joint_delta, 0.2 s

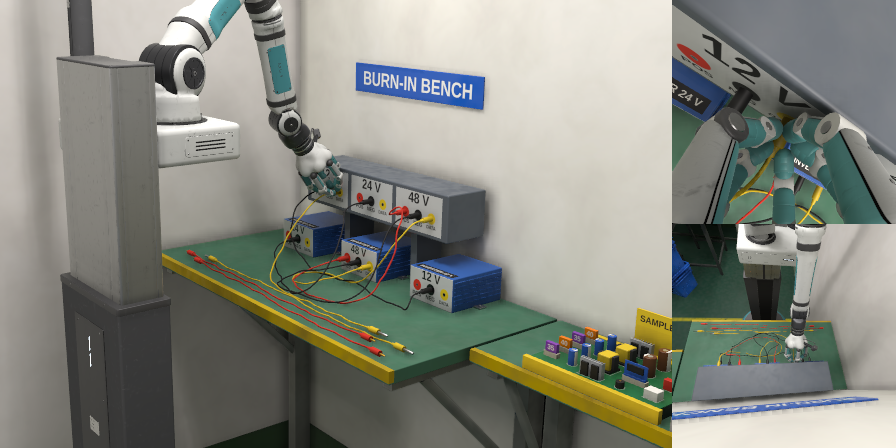R joints -20 45 118 33 -24 94, 622 152 217, 63 0 -78, -25 -95 -20, 15, tips 0 -16 146, 11 -4 145, 8 12 145, -10 14 147, -16 -6 147. Torso joints 902. Base. Camera -894 -1759 752, 60 76 -25, 78 -62 1

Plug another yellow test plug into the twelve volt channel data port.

R496498511493488512511t500495501i510497502m505505501r498503500l496499500 B500500500
